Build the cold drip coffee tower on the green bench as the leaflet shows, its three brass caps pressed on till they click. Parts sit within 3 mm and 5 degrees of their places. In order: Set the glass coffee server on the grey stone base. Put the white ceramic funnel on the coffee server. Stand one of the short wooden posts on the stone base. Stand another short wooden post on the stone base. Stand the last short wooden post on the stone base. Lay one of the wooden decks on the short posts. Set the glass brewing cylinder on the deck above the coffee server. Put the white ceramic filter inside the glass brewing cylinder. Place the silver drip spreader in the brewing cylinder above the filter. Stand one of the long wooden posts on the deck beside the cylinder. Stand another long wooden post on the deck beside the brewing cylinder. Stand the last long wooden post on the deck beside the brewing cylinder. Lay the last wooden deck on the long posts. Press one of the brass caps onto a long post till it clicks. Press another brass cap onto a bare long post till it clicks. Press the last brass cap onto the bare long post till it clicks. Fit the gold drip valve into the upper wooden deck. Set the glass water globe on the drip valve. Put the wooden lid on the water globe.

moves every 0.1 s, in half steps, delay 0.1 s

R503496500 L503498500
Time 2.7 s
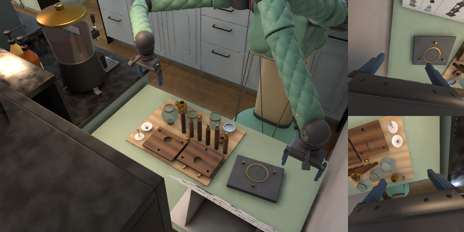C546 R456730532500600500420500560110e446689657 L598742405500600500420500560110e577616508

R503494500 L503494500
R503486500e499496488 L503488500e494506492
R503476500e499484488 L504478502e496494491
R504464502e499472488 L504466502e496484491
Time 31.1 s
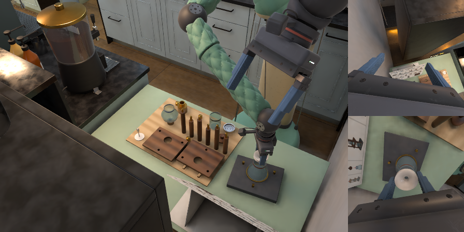C546 R570758432500600500499500600057e510650532 L528601350451581467451506587110e591555494

hold
hold
R500496503
hold
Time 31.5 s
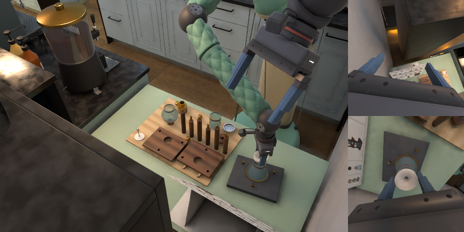C546 R570758432500600500499500600057e510650532 L528600351451581467451506587110e591555494

R498498504
R496496505
hold
hold
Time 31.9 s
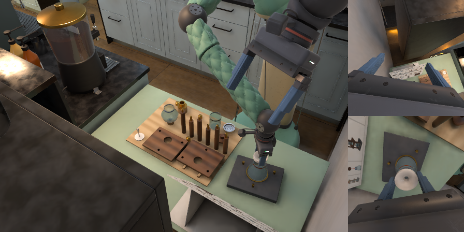C546 R569758432500600500499500600057e510650532 L528601350451581467451506587110e591555494

hold
hold
R502512503
R504528502
R502528503
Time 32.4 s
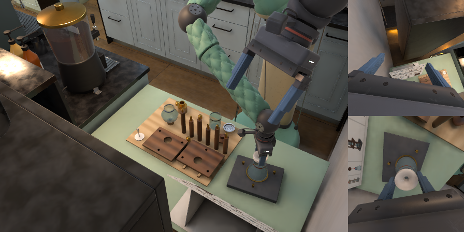C546 R570760432500600500499500600057e511652532 L528600351451581467451506587110e591555494

R501518502
R501514504
R501512504
R500504503
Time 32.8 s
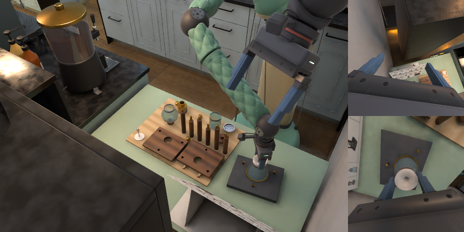C546 R570765432500600500499500600057e512654532 L528601350451581467451506587110e591555494

hold
hold
hold
R500498503500500500515
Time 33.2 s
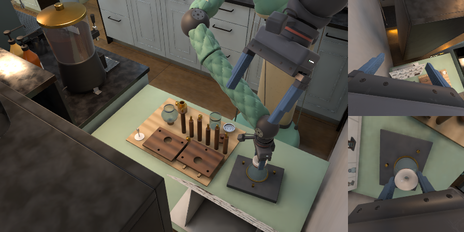C546 R570765432500600500499500600057e512655532 L528600351451581467451506587110e591555494

hold
hold
hold
R501484504
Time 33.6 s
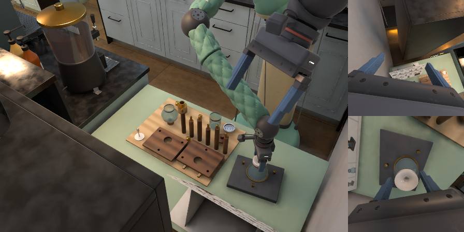C546 R570766432500600500499500600072e513655532 L528601350451581467451506587110e591555494

R497462507
R484446519500500500490
R463446544
R445452564500500500481e435470539
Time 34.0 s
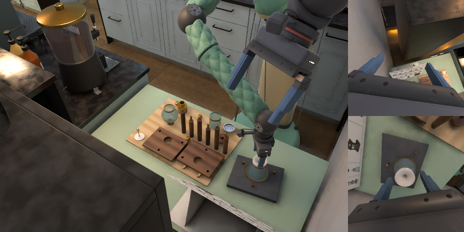C546 R568758434500600500499500600072e509651533 L528600351451581467451506587110e591555494

R436458573e433468543
R436462573500500500491
R436466573
R436470573503500500494
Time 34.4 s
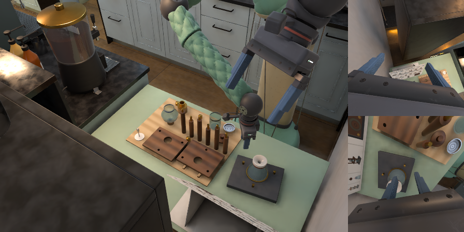C546 R552749451500600499499501600044e489639547 L527600351451581467451506587110e591555494

R440476570
R447484560
R459496546
R479506530
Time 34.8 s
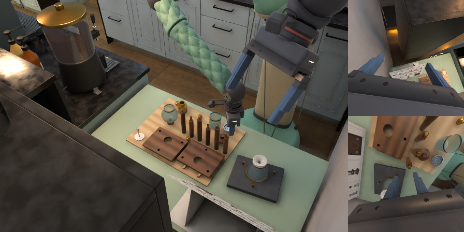C546 R541746463500600500499500600038e478635558 L528600351451581467451506587110e591555494

R492504513500500500500
hold
hold
hold
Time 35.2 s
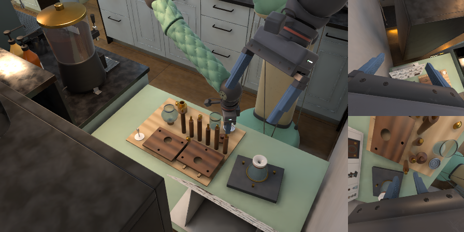C546 R540747464500600500499500600038e476636559 L527600351451581467451506587110e591555494

hold
R502496503
hold
hold
hold
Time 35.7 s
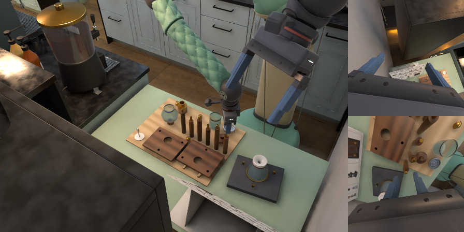C546 R540747465500600500499500600038e476636559 L527600351451581467451506587110e591555494

R504498502
hold
R501500502
R501516502
R501536502
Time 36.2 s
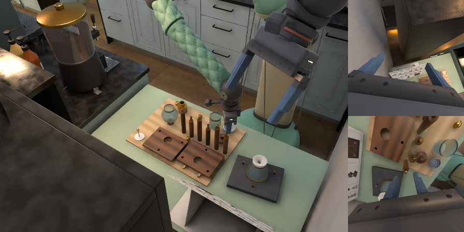C546 R540748464500600500499500600038e477637559 L527600351451581467451506587110e591555494

R501548502
R501548502
R502550503e520540486
R502546503
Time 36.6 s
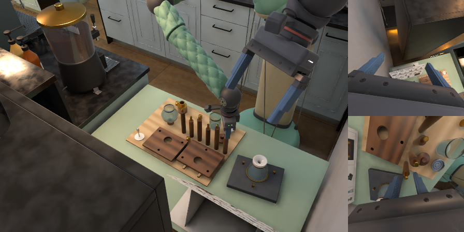C546 R540758465500600500499500600038e479643557 L527600351451581467451506587110e591555494

R501538502
R501530502
R501514502
hold
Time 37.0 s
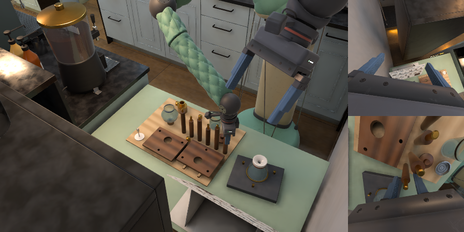C546 R540766464500600500499500600038e481647557 L527600351451581467451506587110e591554494

hold
R500496503500502500462
hold
R501496502500500500500
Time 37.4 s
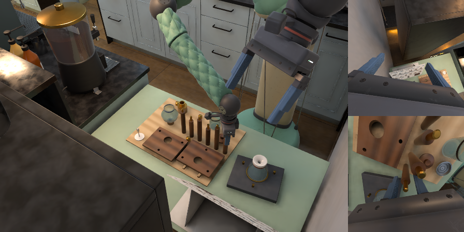C546 R540766465500600500500500600028e480647557 L527600351451581467451506587110e591555494

hold
hold
hold
R501474502
R501450502
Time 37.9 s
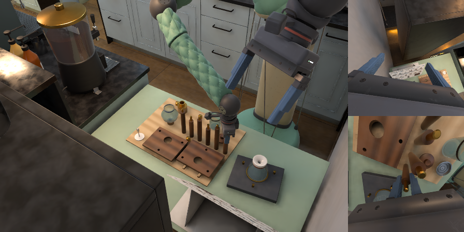C546 R540765465500600500499500600020e480646557 L527600351451581467451506587110e591555494

R503428500
R507420500
R516408491
R530406483e512458479
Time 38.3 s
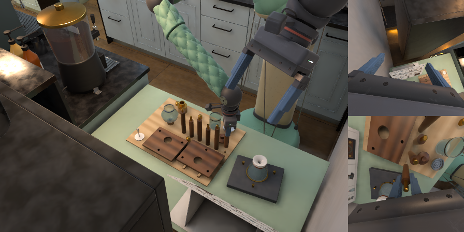C546 R541749464500600500499500600020e478637558 L527600351451581467451506587110e591554494

R547408469
R563420460
R573436450
R582450446
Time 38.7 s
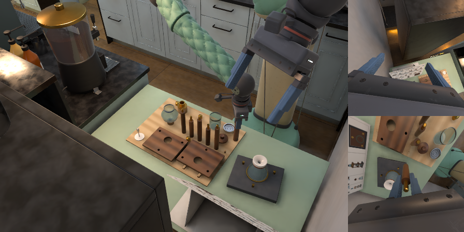C546 R551734457500600500499500600020e481630553 L527600351451581467451506587110e591555494

R585464444
R589472442
R587486443
R584498445e585526437
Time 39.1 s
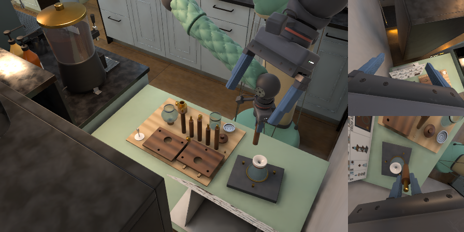C546 R569727444500600501499499600020e495628540 L528601351451581467451506587110e591555494

R574514452e581534445
R559526463e570540457
R542538473
R532550479
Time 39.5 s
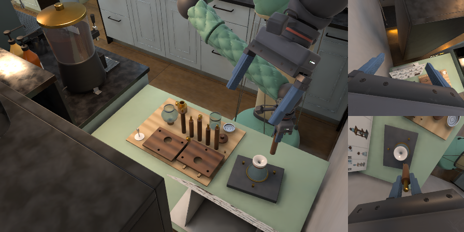C546 R585733433500600501499499600020e512634528 L528600350451581467451506587110e591554494

R525560487
R517560493
R508556497
R504546499
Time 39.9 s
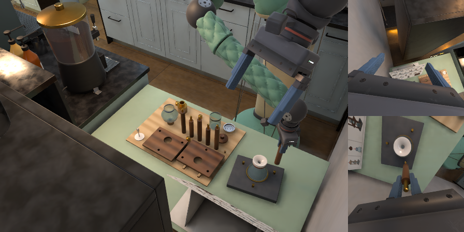C546 R589746431500600501499499600020e519643526 L528601351451581467451506587110e591555494

R502526503
hold
hold
hold
R500496503
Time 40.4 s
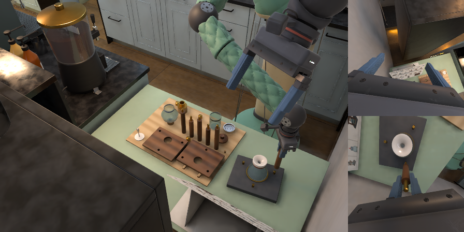C546 R589750431500600500499500600020e520645526 L528600351451581467451506587110e591555494

hold
R498496501
R497496502
hold
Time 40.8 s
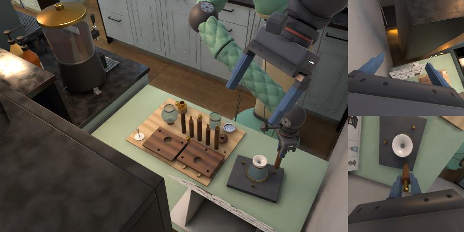C546 R589750430500600500499500600020e520645526 L528601351451581467451506587110e591555494

hold
hold
R501516504
R501536504
R501538504
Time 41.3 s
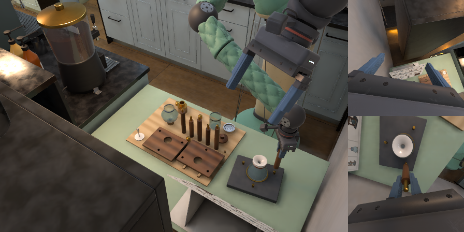C546 R589753431500600500499500600020e521648526 L528600351451581467451506587110e591555494

R500524503
R500518503
R500518503
R501520504
